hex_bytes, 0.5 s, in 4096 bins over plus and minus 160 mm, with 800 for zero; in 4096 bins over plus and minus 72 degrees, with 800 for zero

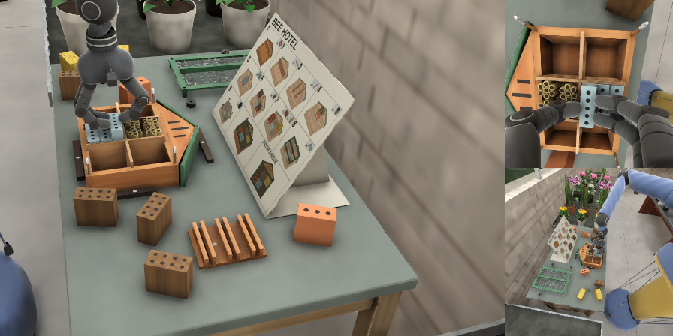R -254 658 1020, 4 100 0, -95 4 -31, 16, tips 0 -22 160, 15 17 161, -15 17 161. Base. Camera 754, 4 60 80, 100 -7 0

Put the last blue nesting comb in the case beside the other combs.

8058038A3800800800FD1800800800800800800800800800800800800
